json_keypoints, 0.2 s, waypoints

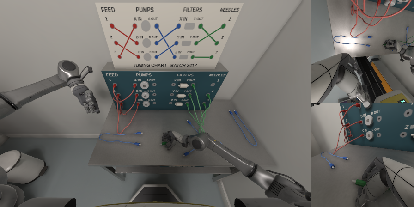R 420 -58 5, -23 62 -75, 94 35 0, 16, tips 16 28 121, 18 74 123, 7 47 80, -11 43 71. L 445 273 330, -77 -64 1, 0 1 100, 17, tips 16 -27 122, 17 -74 123, 7 -47 80, -11 -44 72. Base. Head 0 46. Camera 135 1 685, 69 0 -72, 0 -100 0
{"right": {"points": [447.5, -132.8, 94.5, 403.2, -64.5, 4.5, 437.2, -52.0, 4.6], "thumb": [16.0, 27.7, 121.5], "index": [17.6, 73.6, 123.5], "middle": [7.1, 46.6, 80.4], "ring": [-10.8, 43.3, 71.0]}, "left": {"points": [536.9, 349.8, 329.2, 444.7, 273.2, 348.3, 444.7, 272.9, 311.3], "thumb": [15.9, -27.4, 122.0], "index": [17.4, -74.1, 123.3], "middle": [7.0, -47.0, 79.9], "ring": [-10.8, -43.7, 71.5]}, "base": [0.0, 0.0, 0.000], "head": [0.001, 0.802]}

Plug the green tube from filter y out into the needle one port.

{"right": {"points": [447.4, -132.4, 93.6, 403.7, -64.0, 3.5, 436.4, -51.9, 3.6], "thumb": [16.0, 28.7, 122.5], "index": [17.6, 71.6, 123.5], "middle": [7.1, 46.6, 80.5], "ring": [-10.8, 43.3, 71.9]}, "left": {"points": [537.5, 349.6, 329.1, 445.3, 273.0, 348.2, 445.2, 272.8, 311.3], "thumb": [15.4, -27.1, 122.3], "index": [17.2, -74.3, 123.2], "middle": [7.0, -47.1, 80.1], "ring": [-10.8, -43.7, 70.8]}, "base": [-0.1, 0.0, 0.000]}
